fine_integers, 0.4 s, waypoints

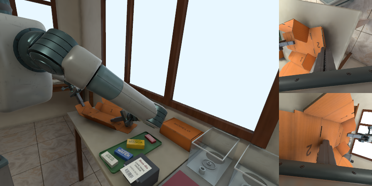R 566 -91 14, 0 90 -43, 0 43 90, 0. L 580 236 55, -3 -62 -78, 3 78 -62, 2. Base. Camera -207 -639 556, 87 38 -31, 42 -91 7
56618,-9115,1442,-10,26561,16696,0,57992,23636,5485,-644,-29518,10291,233,0,0,0

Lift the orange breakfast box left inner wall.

56238,-9150,-500,36,26951,16143,0,58040,20994,9516,-732,-30868,5337,7,0,-3,0
